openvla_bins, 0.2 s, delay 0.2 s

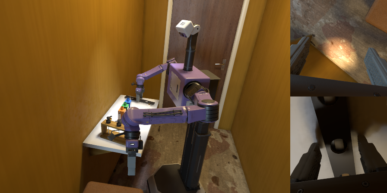R -56 21 1942, -5 90 43, 41 -37 83, 63. L -58 298 823, -2 100 -4, -10 4 99, 94. Base. Camera 879, 5 -90 -43

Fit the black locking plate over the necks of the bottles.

128 128 128 128 128 128 171 128 128 128 128 128 128 255 128 128 128
